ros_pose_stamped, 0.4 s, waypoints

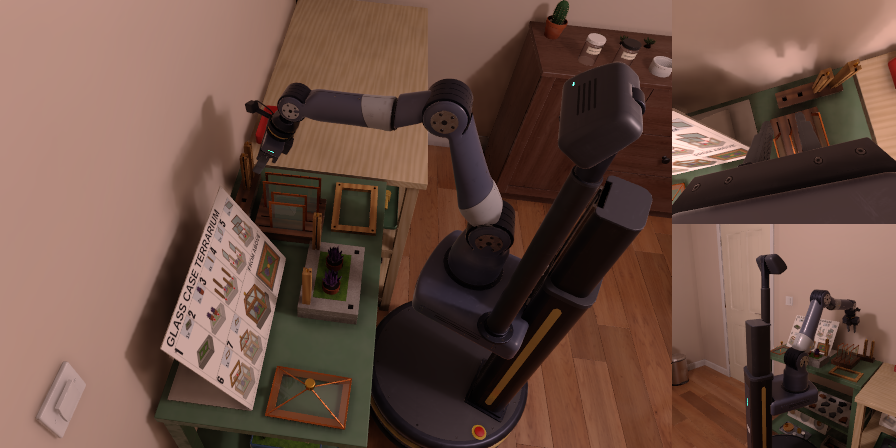R 637 186 231, 39 18 -90, 43 -90 0, 35. Base. Camera 8 924 1143, 30 -57 -77, -85 -52 5
pose: {position: {x: 0.6368, y: 0.1857, z: 0.2306}, orientation: {x: -0.952, y: -0.213, z: -0.214, w: 0.047}}
gripper: {position: 0.0346}
base: {forward: 0.0000, left: 0.0000, turn_left: 0.000}

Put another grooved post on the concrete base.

pose: {position: {x: 0.7307, y: 0.1240, z: 0.1884}, orientation: {x: -0.953, y: -0.214, z: -0.211, w: 0.045}}
base: {forward: 0.0001, left: 0.0000, turn_left: 0.000}
